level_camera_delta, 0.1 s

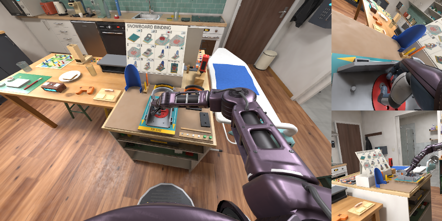R -58 530 421, 0 100 0, -58 0 82, 10, tips 15 23 91, 15 56 92, 6 37 62, -9 34 54, -19 33 48. Base. Head 2 51. Camera 576, 0 77 63, 100 0 0

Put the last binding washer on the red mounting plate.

R500496500500500500499t500500500i500500500m500500500r500500500l501500500 B500500500 E499500
